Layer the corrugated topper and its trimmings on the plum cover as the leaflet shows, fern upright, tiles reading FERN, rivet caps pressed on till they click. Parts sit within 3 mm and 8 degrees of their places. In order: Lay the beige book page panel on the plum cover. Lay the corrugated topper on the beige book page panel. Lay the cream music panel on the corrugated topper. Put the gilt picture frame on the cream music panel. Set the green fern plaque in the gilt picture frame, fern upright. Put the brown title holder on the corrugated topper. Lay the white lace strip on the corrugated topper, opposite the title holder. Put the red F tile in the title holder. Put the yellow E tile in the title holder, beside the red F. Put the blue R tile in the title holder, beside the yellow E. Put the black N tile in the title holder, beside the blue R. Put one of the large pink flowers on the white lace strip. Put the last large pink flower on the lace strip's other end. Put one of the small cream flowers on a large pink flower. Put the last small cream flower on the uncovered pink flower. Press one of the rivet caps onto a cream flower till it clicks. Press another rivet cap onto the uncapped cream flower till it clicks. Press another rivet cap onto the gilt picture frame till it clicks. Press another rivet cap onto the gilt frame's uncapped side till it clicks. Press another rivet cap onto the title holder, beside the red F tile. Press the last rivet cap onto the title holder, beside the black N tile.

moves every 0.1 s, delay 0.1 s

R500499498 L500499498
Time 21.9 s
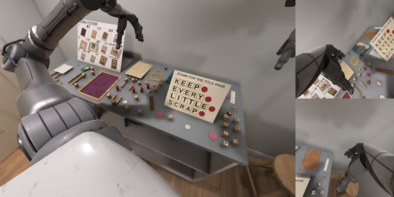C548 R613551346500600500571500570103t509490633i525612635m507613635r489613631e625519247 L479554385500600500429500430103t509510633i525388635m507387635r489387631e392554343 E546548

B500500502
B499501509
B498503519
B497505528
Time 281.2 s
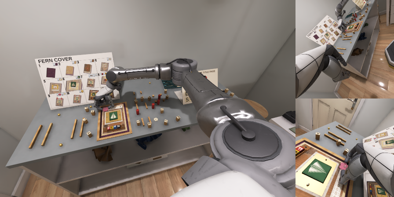C541 R435629374503599483403499475017t516527621i518573624m507548574r489545565e539562366 L350595260500600500459500409010t515469634i517431636m507453580r489456571e367520159 E465541

Ri499504500m500499504r500499504
Rm500499505r500499504
Rr500500503
R501497500m500500502r500500502
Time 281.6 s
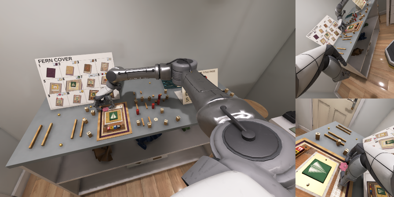C541 R435629374503599483403499475022t515524622i517577624m507547578r489544570e539562366 L350595260500600500459500409010t515469634i517431636m507453580r489456571e367520159 E465541

R501494500t500500501
R501490500
R502486499m500500501
R502477499
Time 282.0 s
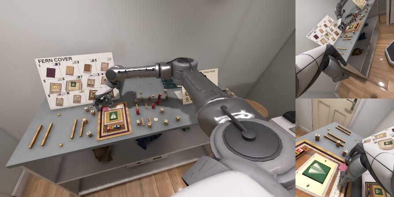C541 R435625374503599483403498475022t515524622i517578624m507547580r489544571e540560367 L350595260500600500459500409010t515469634i517431636m507453580r489456571e367520159 E465541

R501469500
R501461500e501479501
R501459500e501479501
R502473499e500485501
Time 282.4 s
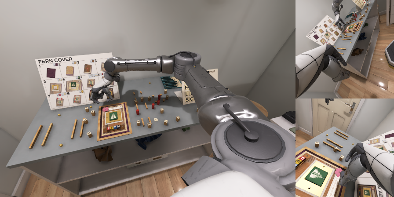C541 R435613374503599483403498475022t515524623i517578624m507547580r489544571e541555367 L350595260500600500459500409010t515469634i517431636m507453580r489456571e367520159 E465541

R501490499e498496500 Le499501503
hold
hold
hold
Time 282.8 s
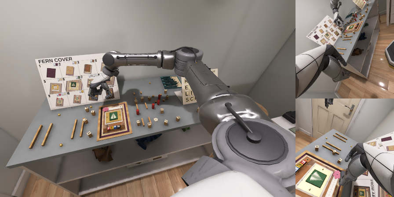C541 R435608374503599483403499475022t515524623i517578624m507547580r489544571e541550367 L350595260500600500459500409010t515469634i517431636m507453580r489456571e367519160 E465541

hold
B502496491
B505490475
B509483458
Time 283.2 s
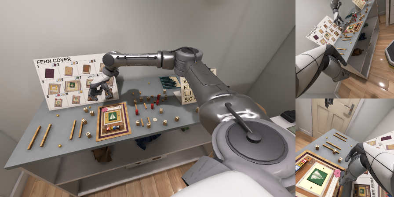C541 R435608374503599484403499475022t515524623i517578624m507547580r489544571e540551368 L350595260500600500459500409010t515469634i517431636m507453580r489456571e368520159 E465541

B511477445
B513472436
B513470431
B513471432
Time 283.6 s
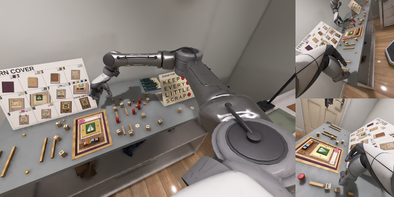C541 R435609374503598483403499475022t515524623i517578624m507547580r489544571e537551366 L350595260500600500458500409010t515469634i517431636m507453580r489456571e368519154 E465541

B512475439
B510480451
B507486466
B503493484
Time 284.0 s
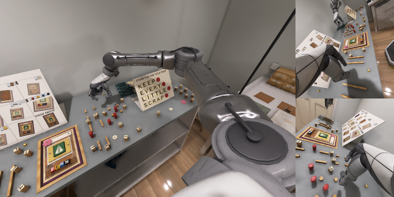C541 R435608373503598483403498475022t515524623i517578624m507547580r489544571e538550366 L350595259500600499459499409010t515469634i517431636m507453580r489456571e367519156 E465541

hold
hold
hold
hold
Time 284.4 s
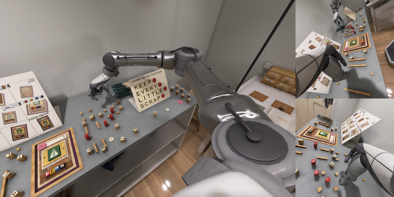C541 R435608374503599483403498475022t515524623i517578624m507547580r489544571e541551368 L350595260500600500459500409010t515469634i517431636m507453580r489456571e367519160 E465541

hold
hold
hold
hold
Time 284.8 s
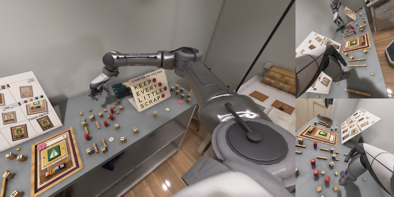C541 R435608374503598483403498475022t515524623i517578624m507547580r489544571e541551367 L350595260500600500459500409010t515469634i517431636m507453580r489456571e367519159 E465541

hold
hold
E507500
E529500
E558500
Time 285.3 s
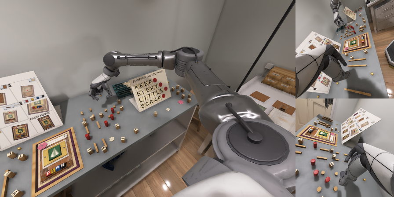C541 R437608375503599483403499476022t515524623i517578624m507547580r489544571e543551367 L350595262500600500457500410010t515469634i517431636m507453580r489456571e366519161 E466541

E579500
E579500
E556500
hold
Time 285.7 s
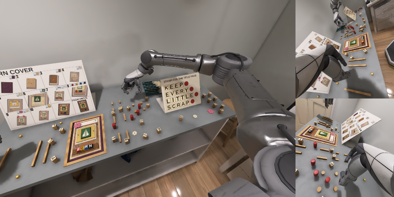C541 R486608387497599483400499508022t515524623i517578624m507547580r489544571e584551346 L368595307500600500431500428010t515469634i517431636m507453580r489456571e351519208 E484541

hold
hold
hold
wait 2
R504501487t500499500i500501500
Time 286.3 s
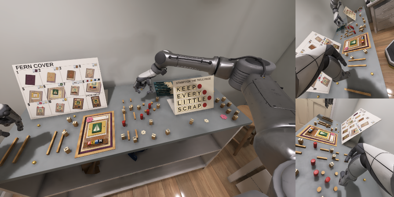C541 R492608388496599483401499513022t515524623i517578624m507547580r489544571e589551342 L371595313500600500428500431010t515469634i517431636m507453580r489456571e350519214 E487541

R507503474t500498500i500502500
R512505459500499500500
R517507450500498500500e531496485
R527508449500497501500e538495480
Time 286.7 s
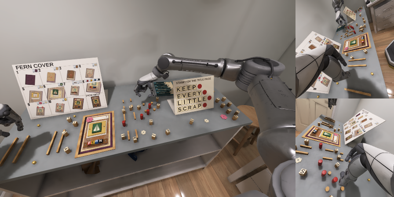C541 R495610378497599483401499512024t515522623i517579624m507547580r489544571e596550339 L371595313500600500428500431010t515469634i517431636m507453580r489456571e350519214 E487541

R539508455500496501500
R551507469500495500500
R560505484499494500500
R564504495499494500500
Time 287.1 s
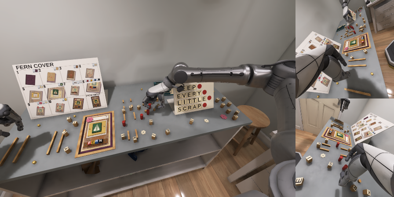C541 R513613360497599485400498506025t515522623i517580624m507547580r489544571e617547326 L371595313500600500428500431010t515469634i517431636m507453580r489456571e350519214 E487541

R565503502499493500500
R565502504500493500500e524490474
R565502504500493500500
R565502503500493499500
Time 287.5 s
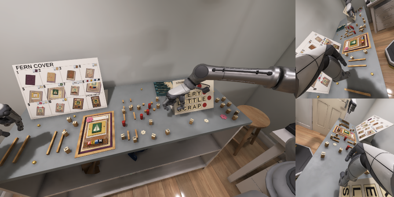C541 R536615360498599485400498498025t515522623i517580624m507547580r489544571e626545316 L371595313500600500428500431010t515469634i517431636m507453580r489456571e350519214 E487541

R565502503499493499500
R565502504500493500500
R566502504500494500500
R565502504500494499500e507494488
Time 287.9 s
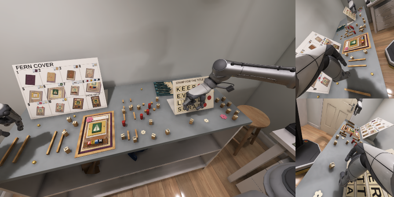C541 R563616362499599486401497488025t515522623i517580624m507547580r489544571e634542307 L371595313500600500428500431010t515469634i517431636m507453580r489456571e350519214 E487541

R565502504500494499500
R564502504500495499500
R562503503500496500500
R555504502
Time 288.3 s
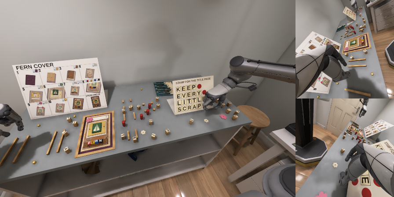C541 R589617364500599486402497480025t515522623i517580624m507547580r489544571e637540301 L371595313500600500428500431010t515469634i517431636m507453580r489456571e350520214 E487541

R544505502
R529507501500499499500
R515507501
R507505500
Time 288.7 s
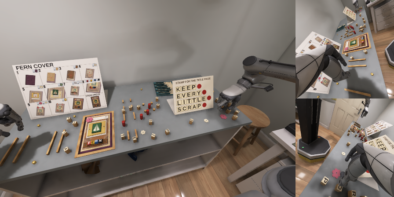C541 R607620365500599486402497478025t515522623i517580624m507547580r489544571e638542300 L371595313500600500428500431010t515469634i517431636m507453580r489456571e349520214 E487541

R503502500500500499500
hold
R500500499
hold
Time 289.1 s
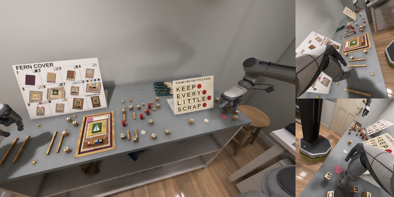C541 R610621365501599486403498478025t515522623i517580624m507547580r489544571e637543301 L371595313500600500428500431010t515469634i517431636m507453580r489456571e349520214 E487541

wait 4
R499498499
hold
hold
hold
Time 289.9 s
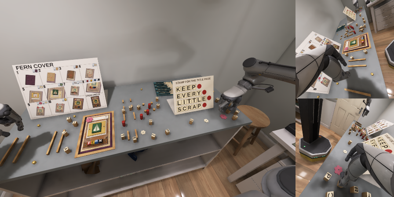C541 R609621365501599486403498478025t515522623i517580624m507547580r489544571e637543301 L371595313500600500428500431010t515469634i517431636m507453580r489456571e349520214 E487541

R500508496
R500516494
R500521493
R500519495e498506505
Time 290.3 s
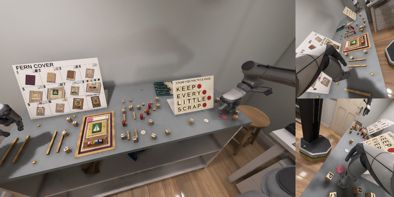C541 R609626364501599486402498478025t515522623i517580624m507547580r489544571e638544301 L371595313500600500428500431010t515469634i517431636m507453580r489456571e350520214 E487541

R500515496500500500500
R500509498
R500505498
R500502499
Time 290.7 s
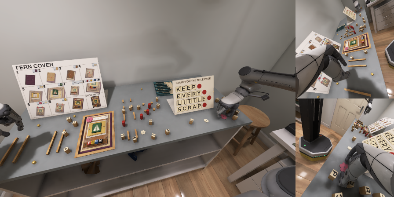C541 R609632363501599486402498478025t515522622i517580624m507547580r489544571e637546302 L371595313500600500428500431010t515469634i517431636m507453580r489456571e350519214 E487541

hold
Rt500502500i500498500
Rt501505500i501495500
Ri501495500
Rt501505500i501495500
